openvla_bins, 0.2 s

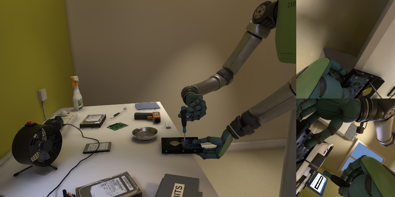R 132 63 716, -67 29 -68, 73 11 -67, 13, tips 13 30 126, 21 58 124, 3 58 123, -12 66 122, -27 70 109. L 182 184 770, -95 3 30, -5 -100 -6, 10, tips 16 -30 126, 23 -57 124, 5 -54 121, -12 -53 120, -28 -62 109. Camera 373, -4 -97 -24

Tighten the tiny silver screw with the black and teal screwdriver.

129 128 127 131 161 138 0 128 128 128 128 128 128 128 128 128 128 128 128 128 128 128 128 128 128 128 128 128 0 128 128 128 128 128 128 128 128 128 128 128 128 128 128 128
